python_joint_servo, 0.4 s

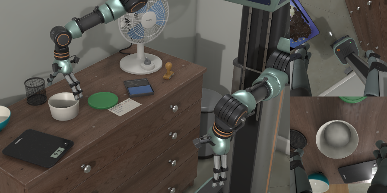R joints 10 42 54 45 -69 -115, 419 -590 109, 6 1 -100, 0 100 1, 126, tips 0 -89 137, 12 87 138, -12 87 138. L joints 19 -2 77 15 -99 62, 503 157 171, -8 -29 -96, -50 -82 29, 126, tips 0 75 145, 12 -74 147, -12 -74 147. Torso joints 901. Camera 1503 748 1099, -66 -55 -52, -64 77 -1
right.servo_j([0.174, 0.727, 0.936, 0.793, -1.212, -2.005])
right.gripper.move(0.126)
right.move_thumb(0.000, -0.089, 0.137)
right.move_index(0.012, 0.087, 0.138)
right.move_middle(-0.012, 0.087, 0.138)
left.servo_j([0.327, -0.030, 1.336, 0.267, -1.734, 1.073])
left.gripper.move(0.126)
left.move_thumb(0.000, 0.075, 0.145)
left.move_index(0.012, -0.074, 0.147)
left.move_middle(-0.012, -0.074, 0.147)
torso.move(0.901)

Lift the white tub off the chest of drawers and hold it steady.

right.servo_j([0.208, 0.716, 0.878, 0.776, -1.189, -2.037])
right.move_thumb(0.000, -0.089, 0.136)
right.move_index(0.012, 0.088, 0.137)
right.move_middle(-0.012, 0.088, 0.137)
left.servo_j([0.317, -0.035, 1.321, 0.293, -1.715, 1.018])
